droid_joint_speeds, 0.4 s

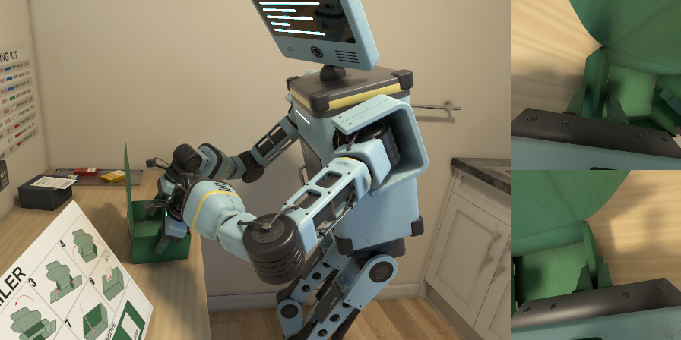R joints 54 9 -41 93 14 -85 31, 573 -67 40, 52 11 -85, 21 -98 0, 8. L joints 77 41 -76 108 47 -69 79, 520 138 51, 42 -20 -88, 12 -95 28, 35. Torso joints 464. Base. Camera 398 982 599, -13 -93 -36, -99 10 9

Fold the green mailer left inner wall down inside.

[0.00, 0.00, 0.00, 0.00, 0.00, 0.00, 0.00, 0.96, 0.09, -0.26, -0.26, -0.03, -0.51, -0.61, 0.36, 0.86, 0.000, 0.000, 0.000, 0.000]
